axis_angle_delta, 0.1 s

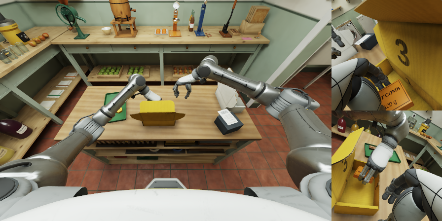R 628 -100 982, -15 1 -99, 36 93 -4, 40, tips 14 22 134, 25 79 135, 7 79 135, -11 80 132. L 583 71 882, -15 3 -99, 18 98 0, 51, tips 13 -15 134, 25 -83 135, 6 -82 135, -11 -46 60. Base. Head 0 52. Camera 132 -1 1475, 61 0 -79, 0 -100 0

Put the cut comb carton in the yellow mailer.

right position: 0.0 0.0 0.0; gripper: 4.0; thumb: 0.0 0.0 0.0; index: 0.0 0.0 0.0; middle: 0.0 0.0 0.0; ring: 0.0 0.0 0.0
left position: -0.2 0.0 -3.2; rotation: -0.59 -0.75 0.30 0.2; gripper: 3.6; thumb: 0.1 -1.2 -0.1; index: -0.1 0.5 0.0; middle: 0.1 0.6 -0.1; ring: 0.0 0.1 0.0
base: 0.0 0.0 0.0
head: -0.1 -0.2
